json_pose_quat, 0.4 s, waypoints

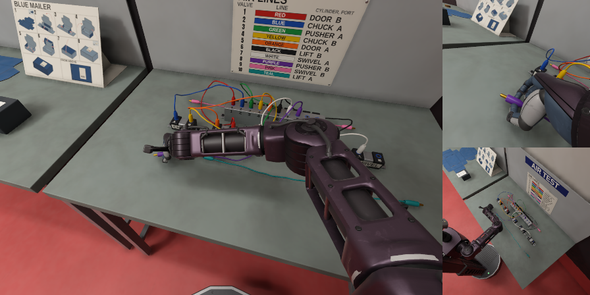R 528 179 17, -4 42 -91, 99 15 2, 4, tips 15 26 90, 15 48 91, 5 37 53, -9 34 48, -18 34 44. Base. Head 0 50. Camera 129 -1 531, 64 0 -77, 0 -100 0
{"arm": {"position": [0.528, 0.179, 0.017], "rotation": [0.155, -0.637, -0.741, -0.148], "gripper": 0.004, "thumb": [0.015, 0.026, 0.090], "index": [0.015, 0.048, 0.091], "middle": [0.005, 0.037, 0.053], "ring": [-0.009, 0.034, 0.048], "little": [-0.018, 0.034, 0.044]}, "base": [0.000, 0.000, 0.000], "head": [0.000, 0.872]}

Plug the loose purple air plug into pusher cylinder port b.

{"arm": {"position": [0.533, 0.151, 0.115], "rotation": [0.047, -0.577, -0.805, -0.130], "gripper": 0.000, "thumb": [0.017, 0.035, 0.086], "index": [0.017, 0.039, 0.086], "ring": [-0.009, 0.035, 0.047], "little": [-0.018, 0.035, 0.043]}, "head": [0.002, 0.873]}
